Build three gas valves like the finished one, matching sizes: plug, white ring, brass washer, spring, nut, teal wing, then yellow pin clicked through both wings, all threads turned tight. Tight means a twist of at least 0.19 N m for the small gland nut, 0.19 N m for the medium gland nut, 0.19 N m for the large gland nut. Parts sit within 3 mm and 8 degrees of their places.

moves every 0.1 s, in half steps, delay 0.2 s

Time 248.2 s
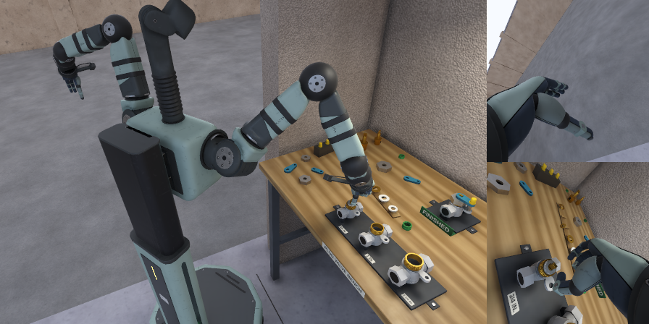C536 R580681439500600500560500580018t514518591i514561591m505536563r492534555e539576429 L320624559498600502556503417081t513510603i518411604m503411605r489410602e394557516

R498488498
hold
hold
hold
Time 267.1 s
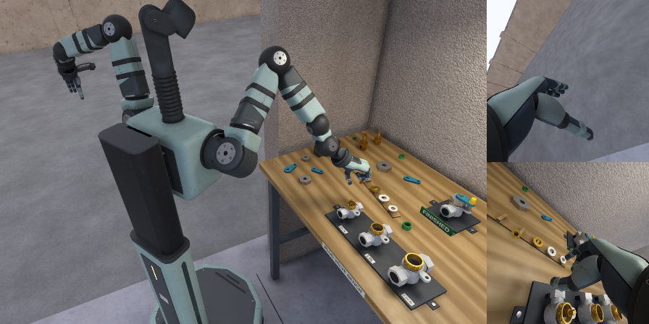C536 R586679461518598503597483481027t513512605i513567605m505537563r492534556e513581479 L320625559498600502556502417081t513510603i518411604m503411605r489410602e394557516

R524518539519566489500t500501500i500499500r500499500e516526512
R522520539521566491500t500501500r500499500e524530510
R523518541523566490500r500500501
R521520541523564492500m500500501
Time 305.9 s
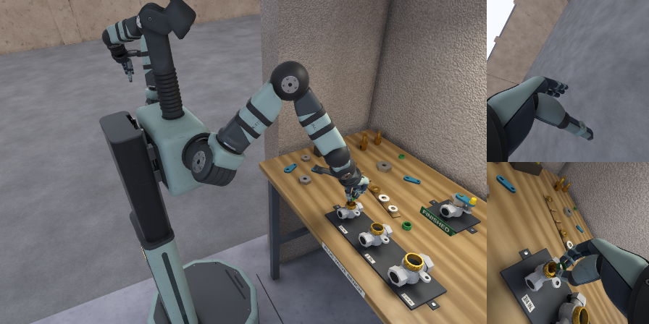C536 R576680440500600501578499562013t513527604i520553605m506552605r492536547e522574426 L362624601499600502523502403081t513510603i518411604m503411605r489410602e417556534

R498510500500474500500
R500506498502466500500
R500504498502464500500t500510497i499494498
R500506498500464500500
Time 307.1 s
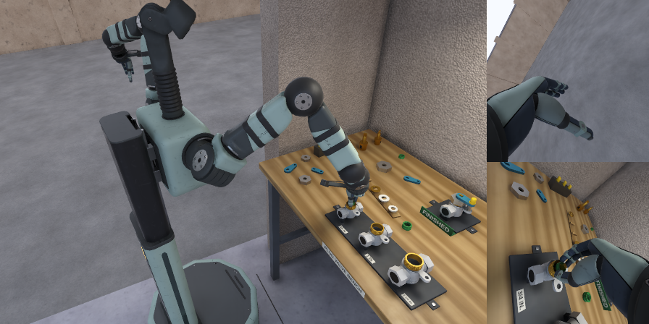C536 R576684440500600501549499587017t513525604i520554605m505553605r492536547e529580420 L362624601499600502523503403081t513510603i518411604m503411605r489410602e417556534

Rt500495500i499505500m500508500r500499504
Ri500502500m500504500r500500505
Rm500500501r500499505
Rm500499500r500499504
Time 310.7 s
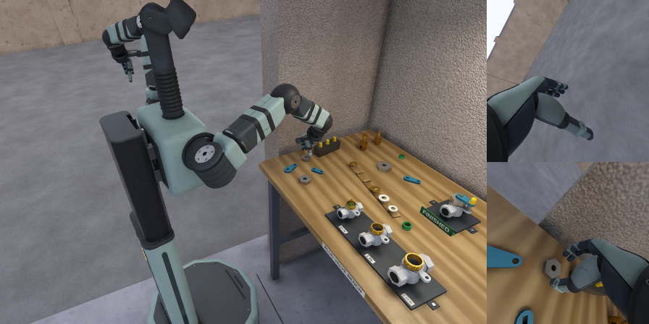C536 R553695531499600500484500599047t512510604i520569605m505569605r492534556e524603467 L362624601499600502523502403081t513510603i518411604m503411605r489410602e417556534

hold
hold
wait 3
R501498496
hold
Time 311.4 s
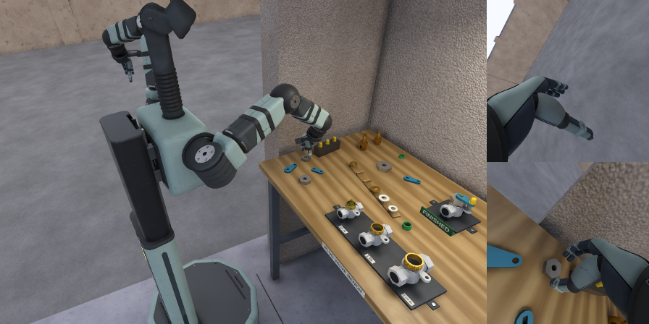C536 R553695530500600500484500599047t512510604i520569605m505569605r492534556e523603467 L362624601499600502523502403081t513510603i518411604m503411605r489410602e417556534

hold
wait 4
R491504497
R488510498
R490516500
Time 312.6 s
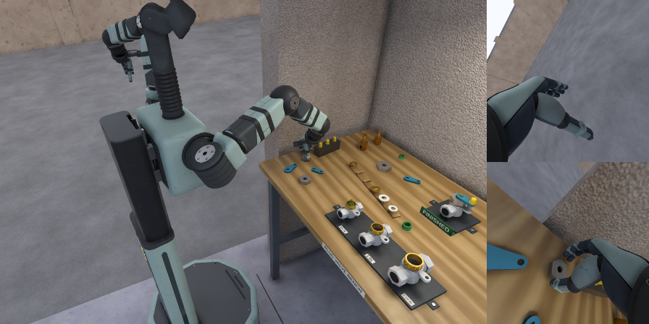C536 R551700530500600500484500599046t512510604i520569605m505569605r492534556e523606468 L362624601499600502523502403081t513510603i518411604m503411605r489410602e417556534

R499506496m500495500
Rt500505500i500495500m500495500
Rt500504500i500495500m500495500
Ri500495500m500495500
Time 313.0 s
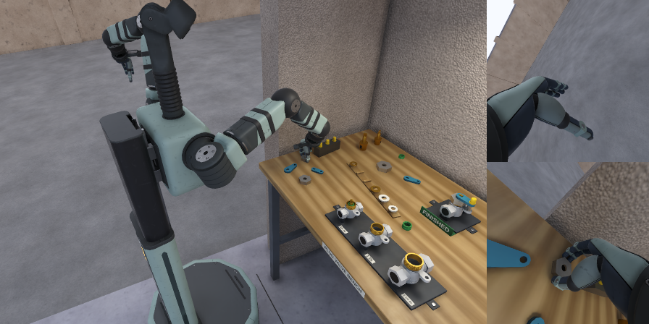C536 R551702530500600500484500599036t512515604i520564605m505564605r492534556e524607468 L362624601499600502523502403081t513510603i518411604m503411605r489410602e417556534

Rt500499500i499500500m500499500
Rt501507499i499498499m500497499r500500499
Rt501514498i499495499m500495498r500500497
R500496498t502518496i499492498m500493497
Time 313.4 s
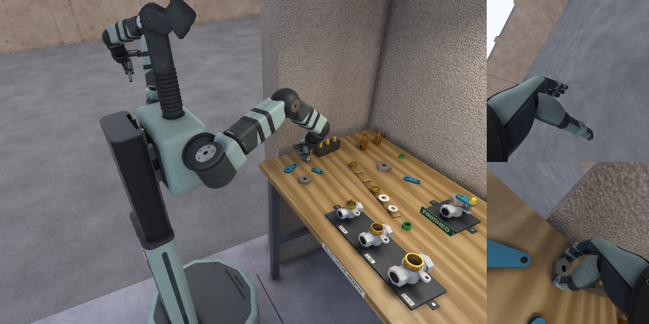C536 R551702530500600500484500599034t513516604i520562605m505562605r492534555e524607468 L362624601499600502523502403081t513510603i518411604m503411605r489410602e417556534

R500490498m500493498
R500478498t501517496i499491498m499491497r500500498
R497470496i500492499r500500498
R498464498r500500498
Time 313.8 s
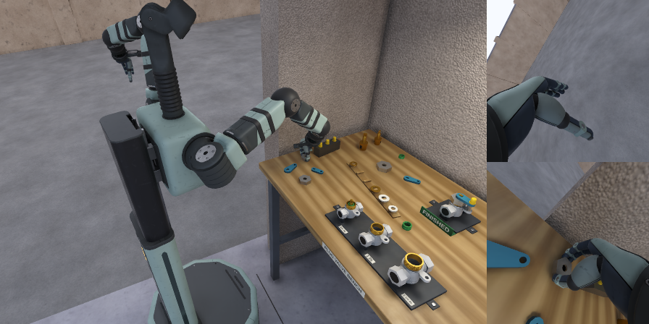C536 R551700530500600500484500599031t513518604i519561605m505562605r492534552e523606468 L362624601499600502523502403081t513510603i518411604m503411605r489410602e417556534

R498466498502500502500m500491498r500500498
R500478498
Rr500500498
hold
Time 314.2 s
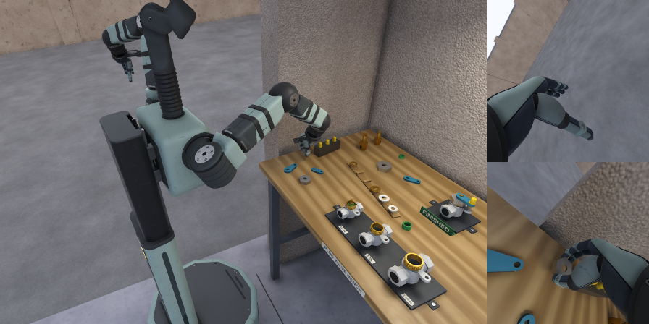C536 R551694530499600500484499599031t513517604i520561605m505562605r492534550e523601467 L362624601499600502523502403081t513510603i518411604m503411605r489410602e417556534

hold
R504492473500484500500t500517496r500501499
R512484447500466500500
R520478424502448500500
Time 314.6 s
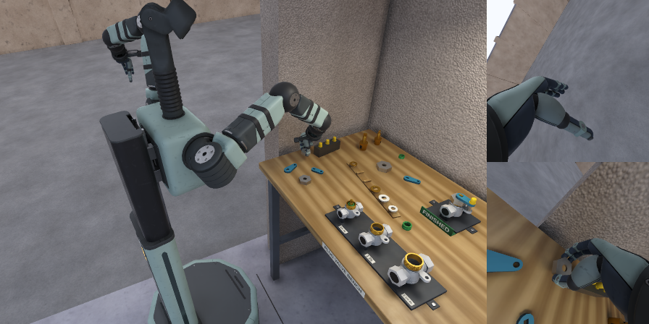C536 R552693527500600500476500597031t512517604i520561605m505562605r492535548e523601466 L362625601499600502523502403081t513510603i518411604m503411605r489410602e417556534

R520476410502438500500
R523476403502432500500r500501499
R521474405502432500500
R521476403502430500500
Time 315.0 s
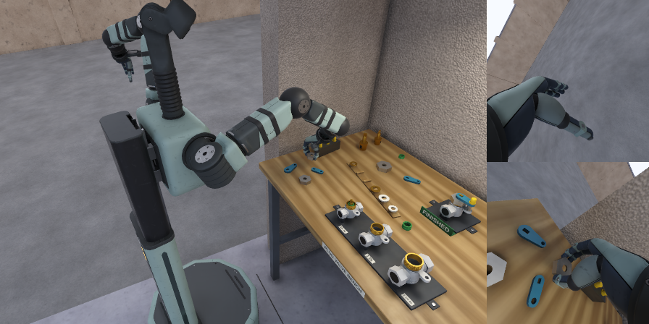C536 R556689512500600502441498581031t512517604i520561605m505562605r492535548e532604456 L362624601499600502523503403081t513510603i518411604m503411605r489410602e417556534

R521476402502430500500
R523476401502432498500e534540434
R523476401502432498500e525524437
R519474404502432498500e516522449
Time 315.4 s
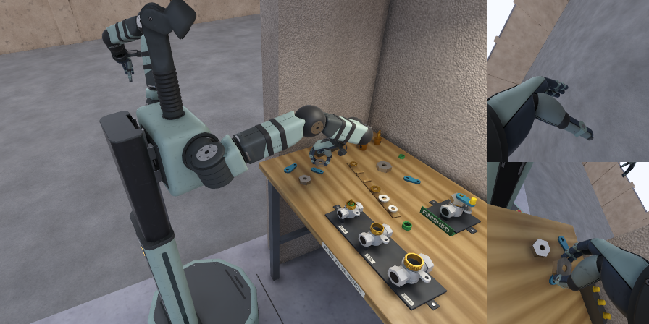C536 R563683489500600505407499536031t512517604i520560605m505562605r492536547e540613443 L362624601499600502523502403081t513510603i518411604m503411605r489410602e417557534

R519476404500432498500e513514457
R521476403500432498500e503492469
R521476405502432498500e499472478
R521478405501432496500e496464486
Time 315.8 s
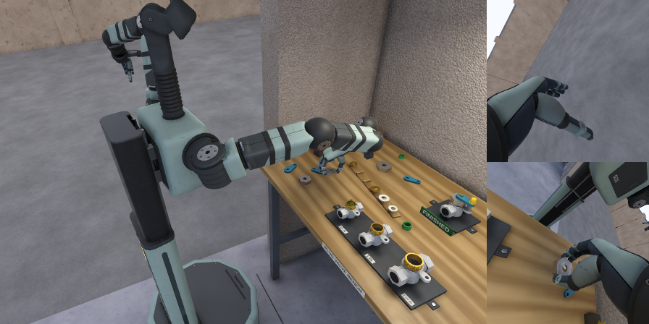C536 R568679471500600506400501493031t512517604i520560605m505562605r492536547e543614433 L362624601499600502523502403081t513510603i518411604m503411605r489410602e417557534

R520480408501434496500e493466495
R517484418501442496500e492470501
R516488433501452496500e490476516
R511496444502460498500t502517496e485474535
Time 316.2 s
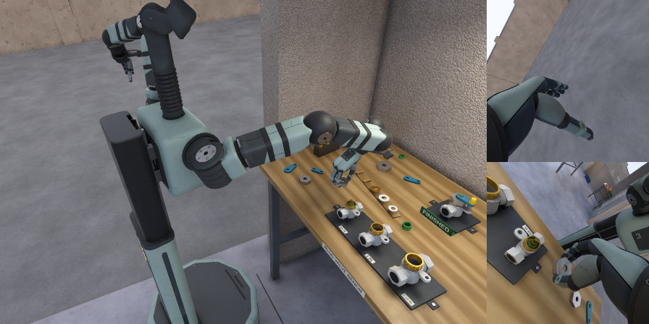C536 R573675452500600508415504448031t512517604i520560605m505562605r492536547e542607431 L362624601499600502523503403081t513510603i518411604m503411605r489410602e417556534

R509500454500468498500e477472558
R508498460499472496500e473478571
R507502470501480496500e479492556
R503514483e489508534
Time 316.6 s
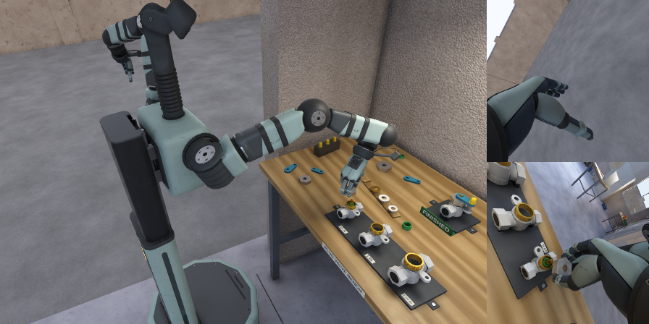C536 R575675441500600509432506427031t512517604i520560605m505562605r492536547e537602442 L362624601499600502523503403081t513510603i518411604m503411605r489410602e417556534

R501516492500498498500
R499508494
hold
hold
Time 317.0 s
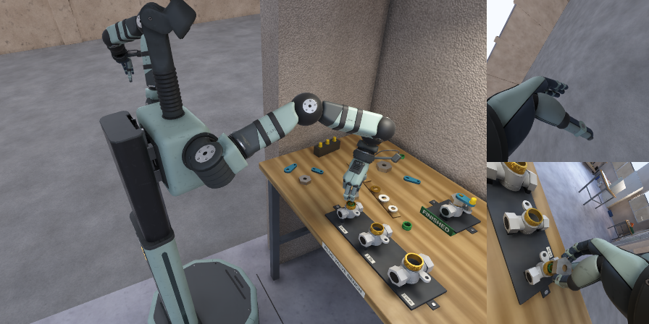C536 R576678440500600509434507425031t512517604i520560605m505562605r492536547e536603447 L362624601499600502523503403081t513510603i518411604m503411605r489410602e417556534

hold
hold
hold
R498500498
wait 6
R497506494500500502500t503526492i498488497m500486496
R497512492501500504500t505534486i498483495m499482493
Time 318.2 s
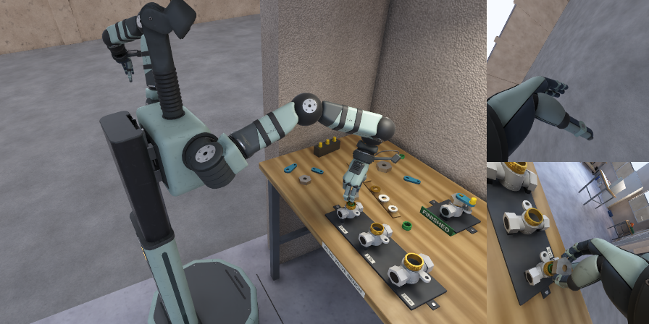C536 R576678440500600509434507425031t512517604i520560605m505562605r492536547e536603447 L362624601499600502523502403081t513510603i518411604m503411605r489410602e417556534

R497508492501500504500t505535486
R497504494t504536485i498482495m499481493
R498510498e499502504
R496520499e498508511
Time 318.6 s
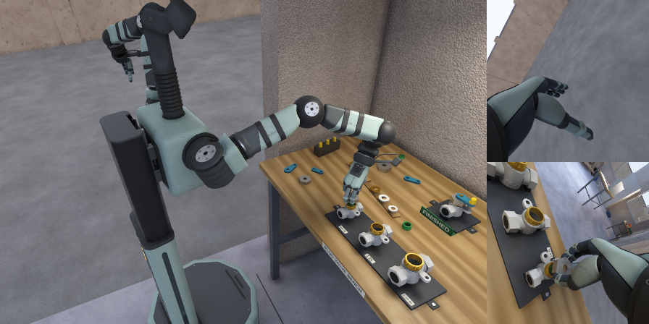C536 R576680439498600509434506425030t513518604i520560605m504561605r492536547e537604446 L362624601499600502523503403081t513510603i518411604m503411605r489410602e417556534

R496522499e500510510
R498520498e501510506
R497518496e501510506
R497516496e501508504
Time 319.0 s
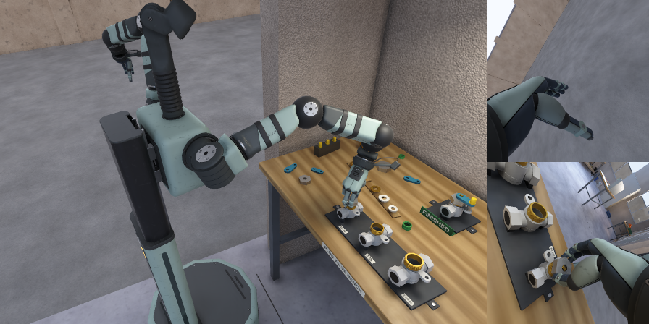C536 R575685440498600509434506425030t513518604i520560605m505561605r492536547e536606448 L362624601499600502523503403081t513510603i518411604m503411605r489410602e417556534

R497510496
hold
hold
hold
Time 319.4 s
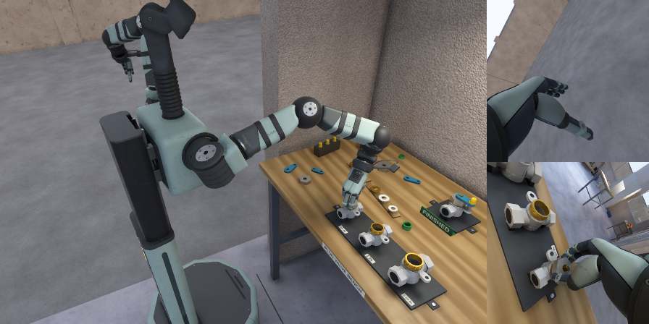C536 R575686439498600509434506425029t514518604i520559605m505560605r492536547e536606449 L362624601499600502523502403081t513510603i518411604m503411605r489410602e417556534

R496502501489502498500t502538483
R494500501481510497500i498482494
R494502501486534498500
R494502499496562501500
R494500499500580502500
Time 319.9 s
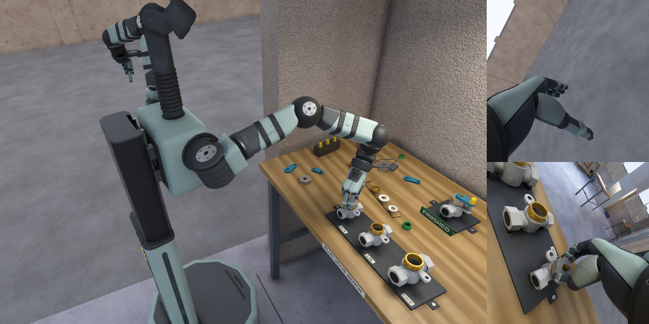C536 R575686440500600500426500433029t513518604i521559605m505560605r492536547e537606447 L363624601499600502523502403081t513510603i518411604m503411605r489410602e417557534

R494502499500596502500
R494502499500606500500
R492502501500610500500
R494502501500612502500
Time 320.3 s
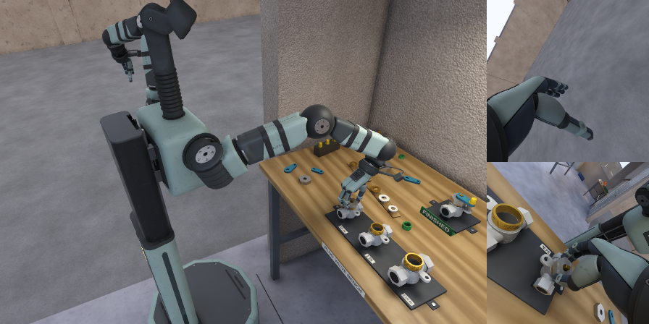C536 R575685439501600500400501492029t511518604i521559605m505561605r492536547e541604426 L362624601499600502523503403081t513510603i518411604m503411605r489410602e417556534

R494502501502612502500
R494504501502612500500
R496504503500610500500
R496504503500612502500t507538483m500480492e464462425
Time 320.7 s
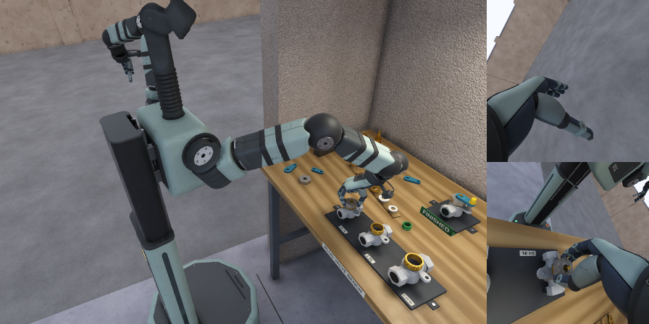C536 R575685439501600500426500567029t510518604i521558605m505561605r492536547e538598409 L362624601499600502523503403081t513510603i518411604m503411605r489410602e417556534

R498504500500612502500
R498506500500612500500
R496506499500612500500
R496506499500612500500t509538483
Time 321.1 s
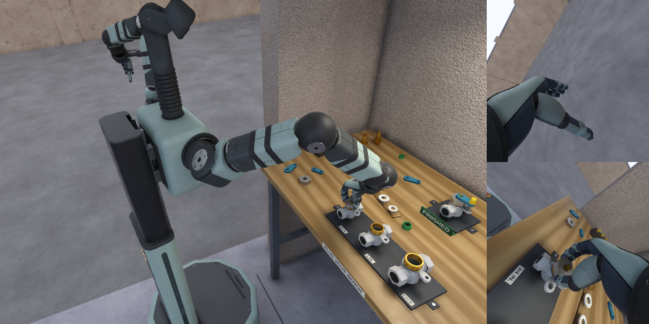C536 R575685440501600500497500600029t509518604i521558605m507561605r492536547e530590395 L362624601499600502523503403081t513510603i518411604m503411605r489410602e417556535

R497506496500612502500
R497506496500612502500e483476505
R497506494498610500500
R495504493498606500500e507476560
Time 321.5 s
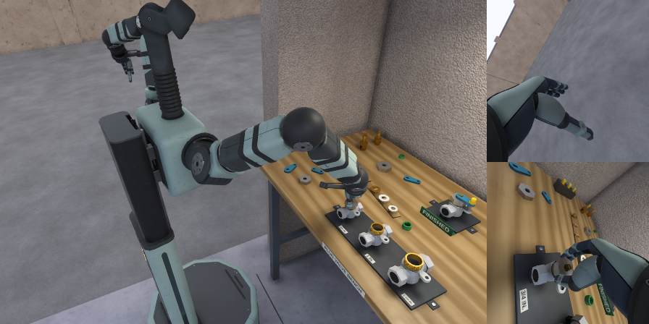C536 R575685440500600500570500571029t510519604i522558605m507562605r492536547e524583391 L362624601499600502523502403081t513510603i518411604m503411605r489410602e417557535

R494504491500602500500t509537483m497478492e515478583
R496502490500598498500e517482609
R496500490498598498500t507536484i496480494
R496500490500600500500
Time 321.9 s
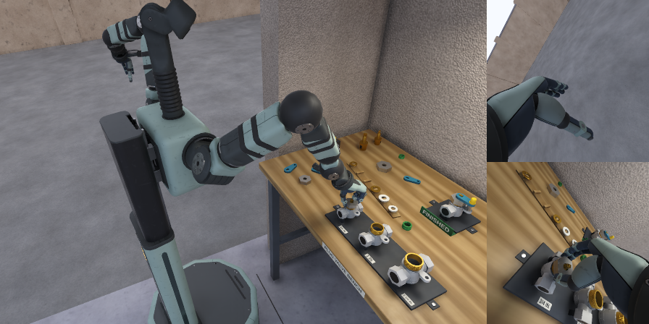C536 R576685440500600500600500506029t515520604i522561605m506562605r492536547e526578408 L362624601498600502523503403081t513510603i518411604m503411605r489410602e417557534

R497498492500604498500
R497498492500610498500
R497496492500612498500t498536484i497478493m500482493
R495496493500614498500
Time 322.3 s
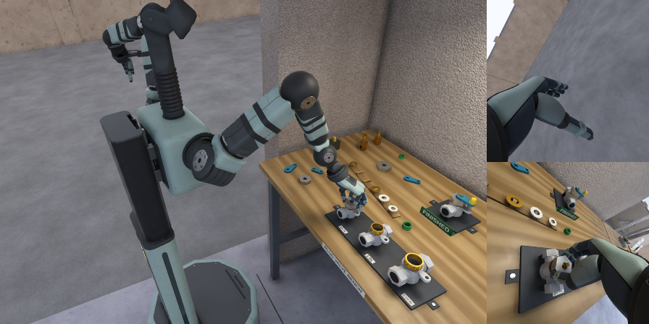C536 R575686440500600500584500446028t520519604i521561605m505560605r492536547e528581431 L362624601499600502523502403081t513510603i518411604m503411605r489410602e417557534

R495496493500614498500
R495496493500614498500t496537484i497479493
R495496493500614498500e518562548
R495496495500614498500e512564551
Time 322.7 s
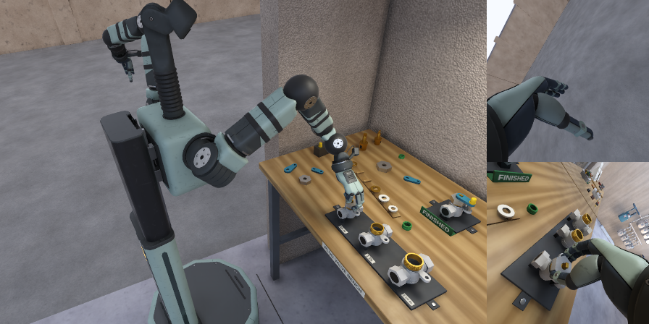C536 R575686440500600500508500400029t519518604i521560605m506559605r492536547e532591442 L363624601499600502523502403081t513510603i518411604m503411605r489410602e416557534

R493496495500614498500t498538483i496482494
R493496497502614498500e518572525
R494494499502588500500
R494494499500544500500
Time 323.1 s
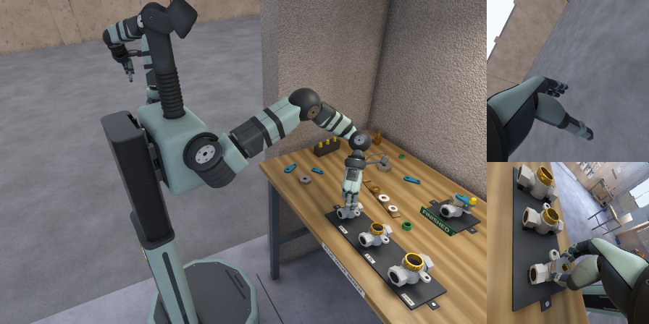C536 R576686440500600500441500419029t514517604i521558605m506560605r492536547e535605449 L363624601498600502523502403081t513510603i518411604m503411605r489410602e416556534

R492496501500514500500t501521495i499491498m500490497
R492496501t501500500i501500500m500499500
Rt501500500i500501500m500501500
Rt501500500
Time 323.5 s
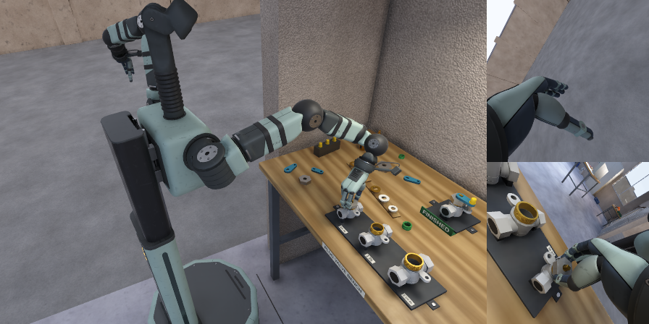C536 R576686439500600500420500440031t512516605i521559605m506560606r492536547e536608450 L363624601499600502523503403081t513510603i518411604m503411605r489410602e416557534

Ri499501500
Rt500501500i500501500m500501500
R498498498t499497499i500505500m500505500
Rt499494499i500509500m500509499r500499504
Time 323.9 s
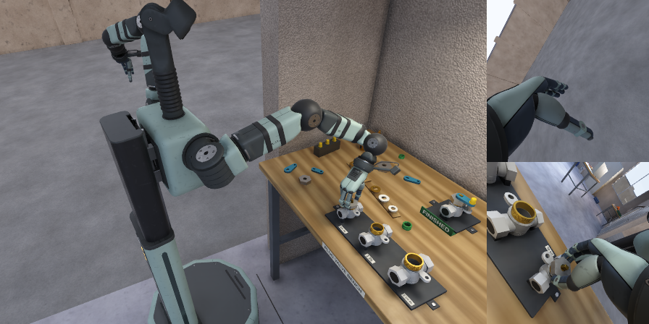C536 R575686440500600500420500440035t514514605i520561605m506562606r492536547e536608450 L362624601499600502523502403081t513510603i518411604m503411605r489410602e417557534

Rt499491499i500511500m499510499r500498505
Rt499492500i500511500m499510500r500498506
Ri500507500r500499505
Ri500503499m500502500
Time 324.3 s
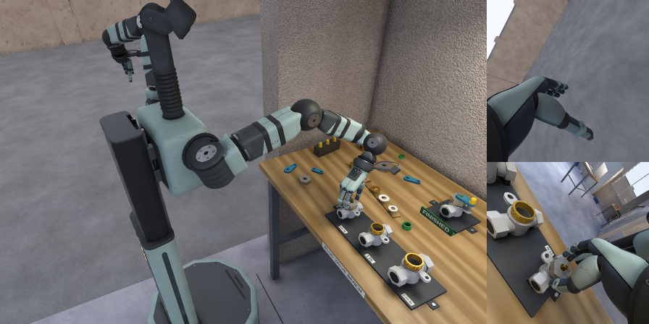C536 R575685440500600500420500440056t513505604i520573606m505574605r492534553e536608450 L362624601499600502523502403081t513510603i518411604m503411605r489410602e417557534

hold
hold
R497500496500476500500t500501500
R497500496498432500500
R497498496498398500500
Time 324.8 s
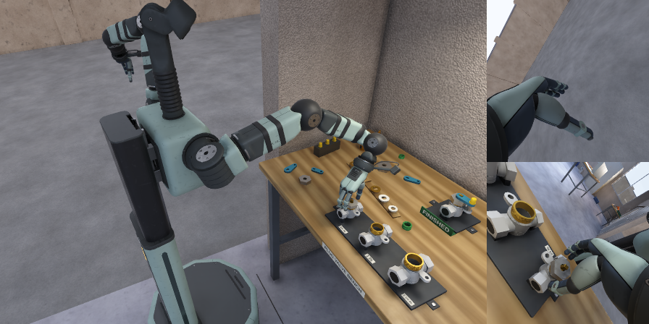C536 R575686440500600500421500439059t512503604i520575605m505574605r492534555e536607450 L362624601499600502523502403081t513510603i518411604m503411605r489410602e417557534

R497496496498386500500e468418491
R497496496500386500500
R499498496500386500500
R501502496498386500500
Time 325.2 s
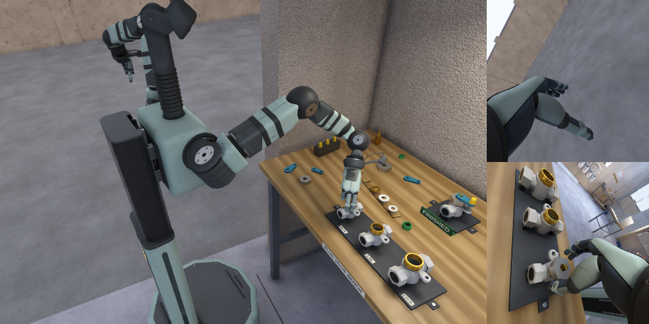C536 R575685440500600500482500402058t512504604i520575605m505574605r492534555e530591448 L362624601499600502523502403081t513510603i518411604m503411605r489410602e417556534

R501502496498386500500
R499500496500388500500
R499500496500386500500
R500502498500390500500
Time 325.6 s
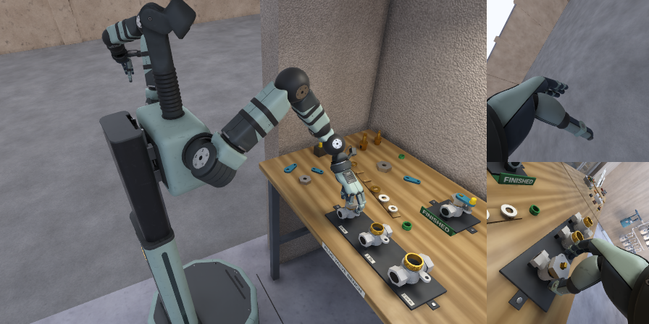C536 R575686440500600500561500421058t512504604i520575605m505574605r492534555e524579442 L362624601499600502523502403081t513510603i518411604m503411605r489410602e417556534

R498502498500398502500e499478417
R500502498500404502500
R500502498500406500500
R498502498500406500500
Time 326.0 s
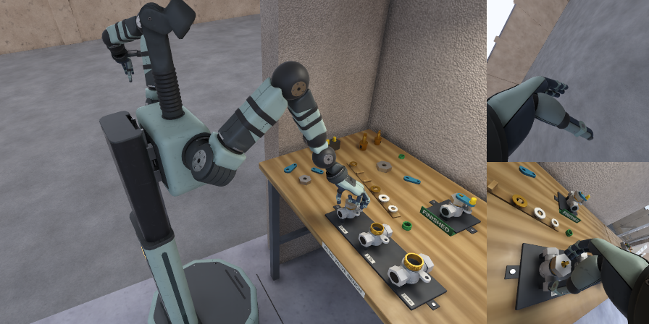C536 R575686440499600500599501486058t512504604i520575605m505574605r492534555e523574425 L362624601499600502523502403081t513510603i518411604m503411605r489410602e417556534

R498502500500404502500
R500500502502396502500
R500500502502390500500
R500498500502386498500
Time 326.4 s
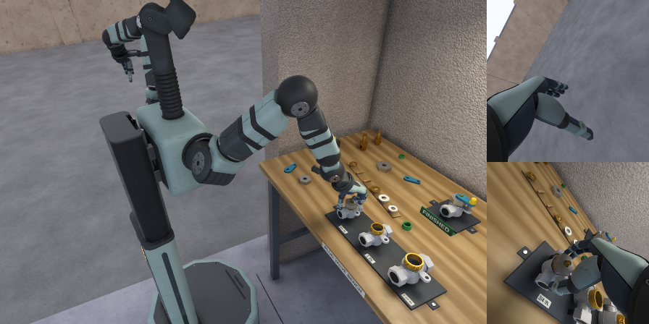C536 R575686440499600500580501561058t512504604i520575605m505574605r492534555e524578403 L362624601499600502523503403081t513510603i518411604m503411605r489410602e417556535

R500498500500386500500
R498498500500386500500
R498498500500386500500
R498498498500388500500
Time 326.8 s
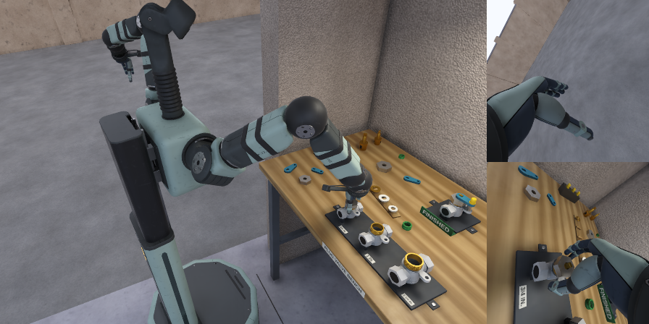C536 R575686440500600500508500600058t512504604i520575605m505574605r492534555e530587401 L362624601499600502523503403081t513510603i518411604m503411605r489410602e417556535

R498498498500386502500
R498498498500386502500
R498498498498386500500
R498496498498388500500
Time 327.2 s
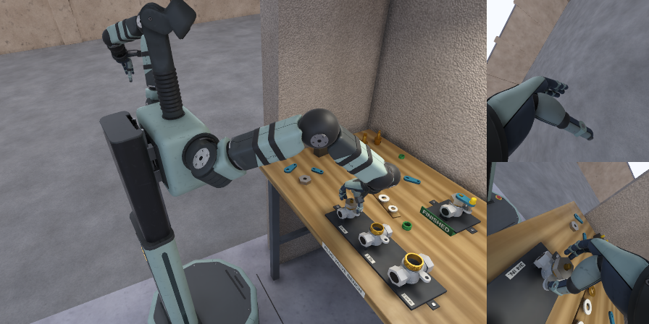C536 R575686440500600500439500579058t512504604i520575605m505574605r492534555e539599409 L362624601499600502523503403081t513510603i518411604m503411605r489410602e417556534

R496496501498386500500
R498496500500388500500
R498496498500394500500t500505500i500494500m500496500
R498498498498402500500t500506500m500495500
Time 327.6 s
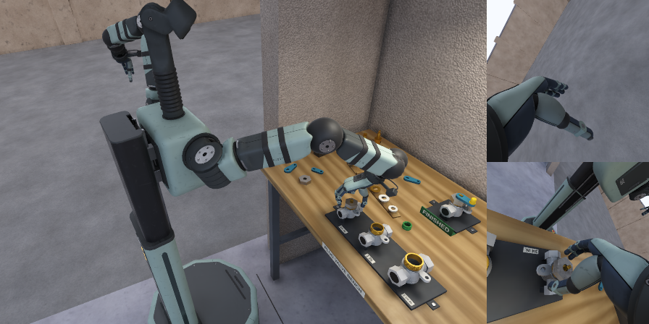C536 R575686440500600500400500507058t512504604i520575605m505574605r492534555e543608423 L363624601499600502523503403081t513510603i518411604m503411605r489410602e417556534

R498498498498414498500m500495500e485504587
R498498500500446500500t501505500i500497501m500498500
R498496498500482500500t501515499i499492500m500493499r500500499
Rt500502500i500498500m500499500r500500501
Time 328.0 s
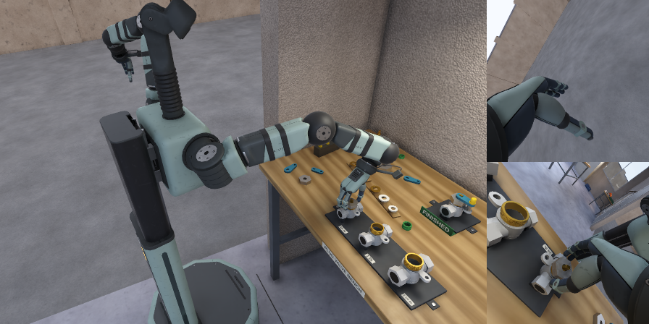C536 R575686440500600500419500441047t512510604i520569605m505569605r492534555e541610438 L362624601499600502523502403081t513510603i518411604m503411605r489410602e417557534

Rt500498500i500501500
R497500496500500500500t500498500i500499500m500499500r500500501
R498500500500486500500t500499500i500495500m500495500e494500523
R498500502500474500500i500495500m500495500
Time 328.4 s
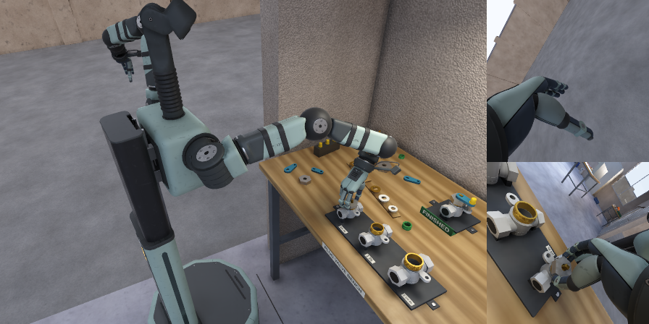C536 R575686439500600500420500440042t513513604i520567605m505568605r492534556e541610439 L362624601499600502523503403081t513510603i518411604m503411605r489410602e417557534

R498498502500480500500i500496500m500495500
Ri500501500m500495500
Rt500501500i500499500m500499500
Rt501511499i499495499m500496499r500500499
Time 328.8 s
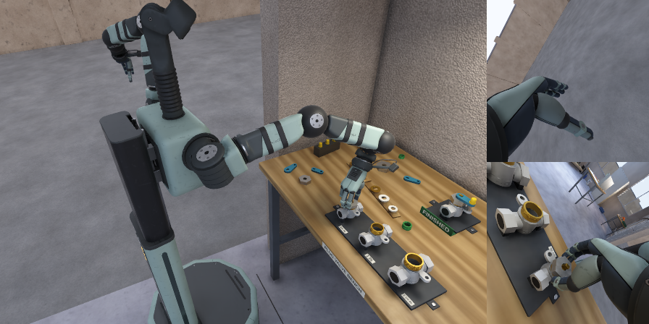C536 R575686440500600500428500430038t513513604i520563605m505563605r492534556e539611444 L362624601499600502523502403081t513510603i518411604m503411605r489410602e417557534

R498498498t502524495i499488498m500490497r500500497
R498500498500506498500t503535487i498482495m499483493
R497500496500536498500t503535486i498481494m499482492
R495498497500566500500t504536485i498479494m499480492r500500498
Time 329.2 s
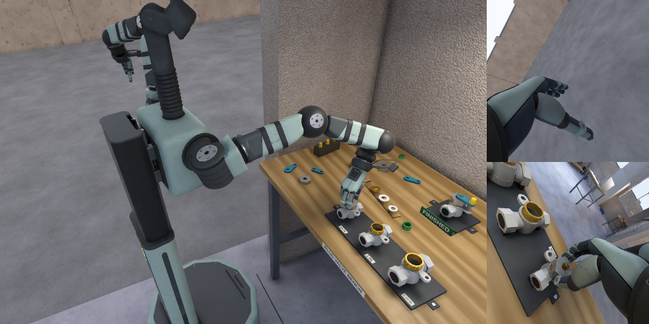C536 R575686440500600500428500431032t513517604i520562605m505561605r492534554e539610444 L362624601499600502523503403081t513510603i518411604m503411605r489410602e417557534

R495498497502586502500r500500498
R493500497502600502500r500500498
R494500499500606502500r500500498
R496500499500610502500
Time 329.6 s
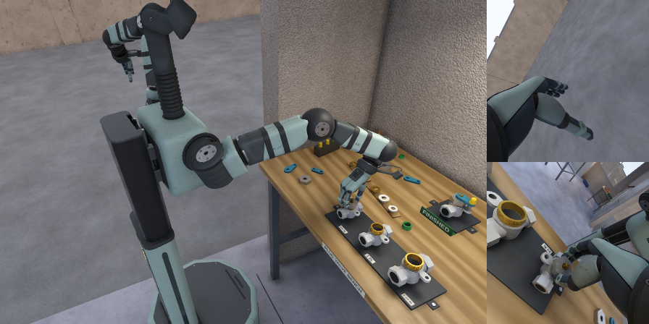C536 R575686440501600500403501474030t511518604i520560605m505560605r492534551e542607427 L362624601499600502523503403081t513510603i518411604m503411605r489410602e417557534

R496500499500610500500t506537484m500482493r500500498
R494500499500612500500
R494502499502610500500
R494502499502610500500t508537484i497482494r500501498
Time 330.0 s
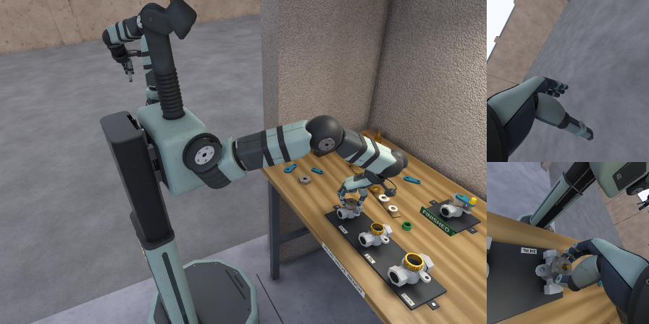C536 R575685440500600499420501560030t510517604i521559605m505560605r492534549e540600411 L362624601499600502523503403081t513510603i518411604m503411605r489410602e417557534

R494502499500612500500
R494502499500612500500e459452448
R494504499500610500500
R493504497500610500500t509538484r500501500
